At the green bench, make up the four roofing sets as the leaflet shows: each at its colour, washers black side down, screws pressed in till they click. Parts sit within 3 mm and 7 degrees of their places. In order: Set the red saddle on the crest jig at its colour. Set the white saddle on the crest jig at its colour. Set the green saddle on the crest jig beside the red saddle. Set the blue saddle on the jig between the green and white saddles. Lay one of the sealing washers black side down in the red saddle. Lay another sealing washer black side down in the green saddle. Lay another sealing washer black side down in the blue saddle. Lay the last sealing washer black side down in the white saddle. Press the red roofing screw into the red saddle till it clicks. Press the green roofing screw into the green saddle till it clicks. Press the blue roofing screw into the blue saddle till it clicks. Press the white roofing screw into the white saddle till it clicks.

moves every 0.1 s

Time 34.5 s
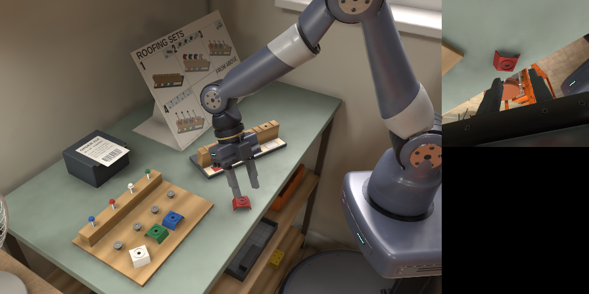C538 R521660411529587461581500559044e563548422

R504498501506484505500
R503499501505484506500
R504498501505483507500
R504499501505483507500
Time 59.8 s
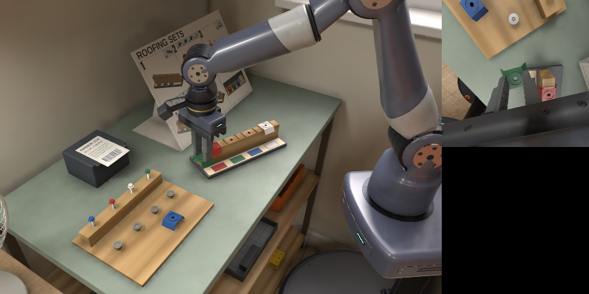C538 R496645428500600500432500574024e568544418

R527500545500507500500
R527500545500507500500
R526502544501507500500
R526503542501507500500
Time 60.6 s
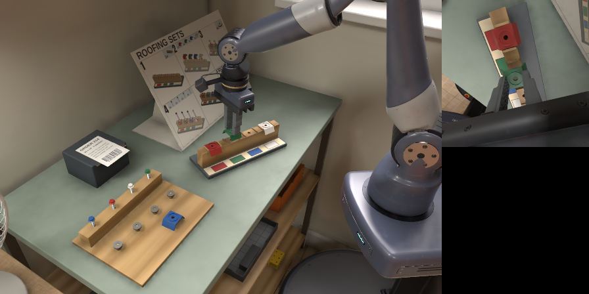C538 R513648457500600500445500583024e577541429

hold
hold
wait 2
R499500499
hold
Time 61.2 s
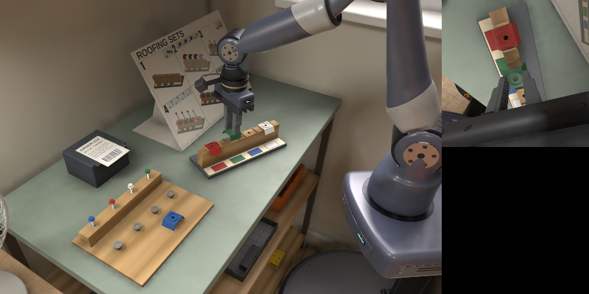C538 R513648456500600500445500583024e577541429

hold
hold
R500506501503500495500
R500511502506500492500
R500512501504500494500
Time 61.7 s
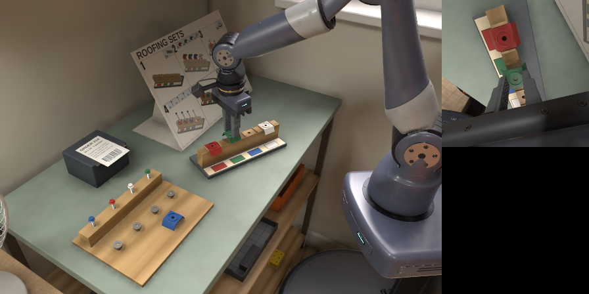C538 R513651457507600504445500583024e573542429

R500509500
R500507500
R500505500
R500503500497500505500
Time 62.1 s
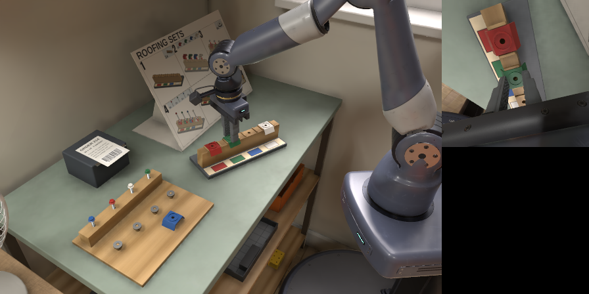C538 R513654457508600505445500583024e571544429

R501502500495500508500
R501501500496500506500
hold
hold
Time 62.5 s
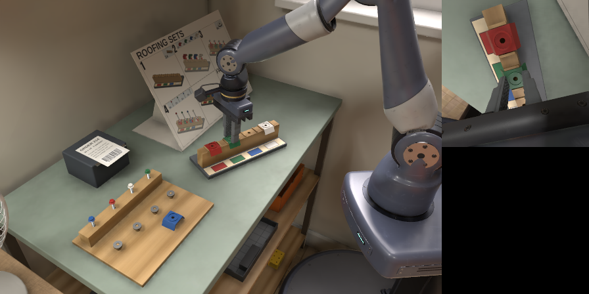C538 R513655457500600500445500583024e573543430

R500500500500501500510
R500500500500501500506
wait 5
R501500500
hold
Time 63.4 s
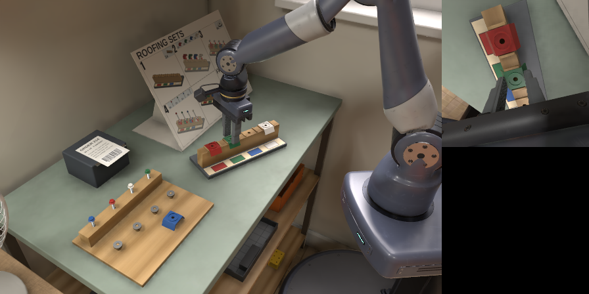C538 R513655457500600500445500584030e573543430

R502500500
hold
hold
hold
R498487497500497500500
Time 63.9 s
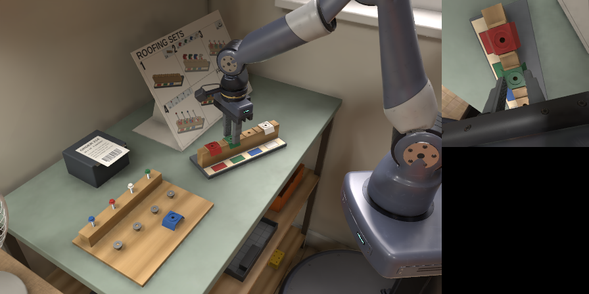C538 R513655457500600500445500584030e573543430

R495475492500495500514
R489478478500493500500
R481487464500492500500
R477494456500491500500
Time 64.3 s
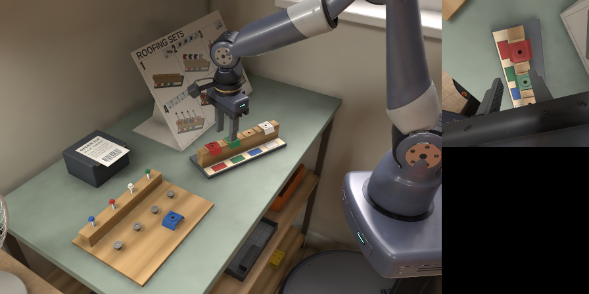C538 R508647448500600500437500578044e575541426

R476498456500491500500
R476500456499491500500
R476500456499491500500
R476500456500491500500
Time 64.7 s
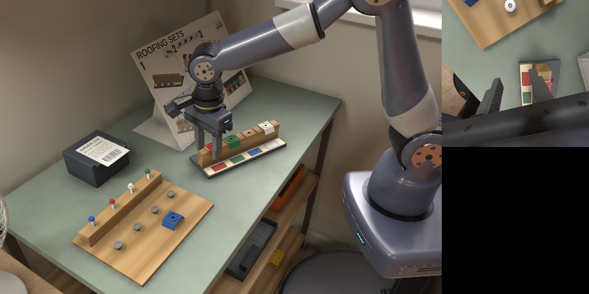C538 R496646428501600500427500568044e568544419

R476500456500491500500
R476500456499491500500
R477502458499491500500
R481515465500491501500
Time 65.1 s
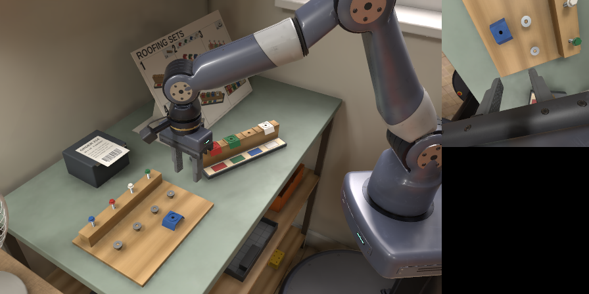C538 R485647409501600500418501557044e560549411

R487529474500492501500
R493531485499493500500
R497526495499495500500
R500514500
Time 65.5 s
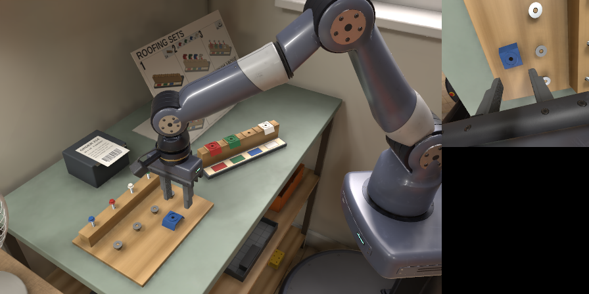C538 R481659401501600500413501548044e552555407

R501504501
hold
hold
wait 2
R501498501
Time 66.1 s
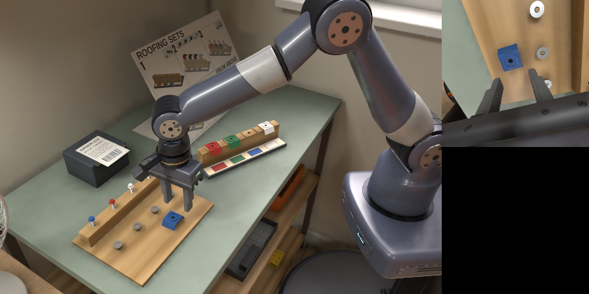C538 R481660401501600500412501548044e552556407

hold
hold
hold
R501508500
R501516500
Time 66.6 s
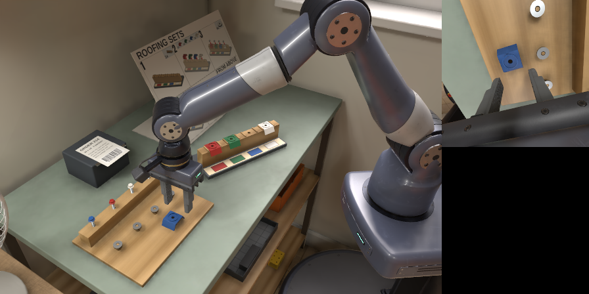C538 R481661401501600500412501548044e551556407

R501516500
R501512501
R501507501
R501503500
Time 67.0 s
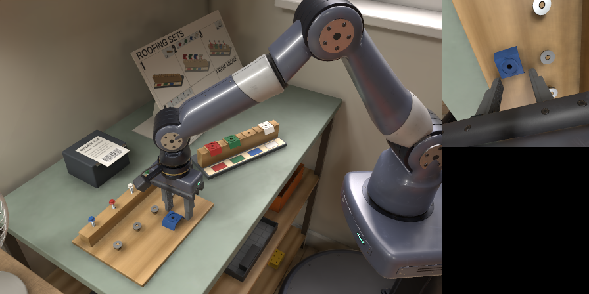C538 R481667401501600500412501548044e549558407

hold
hold
R501499501500500500485
hold
hold
